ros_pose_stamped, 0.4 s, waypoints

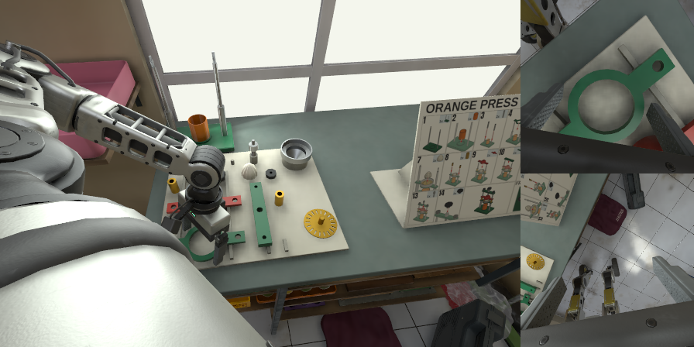R 505 -212 407, 0 0 -100, 0 -100 0, 110. L 201 317 32, -25 1 -97, 5 100 0, 106. Base. Head 41 48. Camera 99 52 539, 50 44 -74, 66 -75 0
right_pose: {position: {x: 0.5046, y: -0.2120, z: 0.4067}, orientation: {x: -1.000, y: 0.000, z: -0.001, w: 0.001}}
right_gripper: {position: 0.1100}
left_pose: {position: {x: 0.2013, y: 0.3173, z: 0.0320}, orientation: {x: -0.026, y: -0.991, z: -0.003, w: 0.128}}
left_gripper: {position: 0.1061}
base: {forward: 0.0000, left: 0.0000, turn_left: 0.000}
head: {pan: 0.722, tilt: 0.837}

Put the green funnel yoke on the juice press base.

left_pose: {position: {x: 0.2017, y: 0.3176, z: 0.0369}, orientation: {x: -0.023, y: -0.992, z: -0.003, w: 0.127}}
left_gripper: {position: 0.0800}
base: {forward: 0.0000, left: 0.0001, turn_left: 0.000}
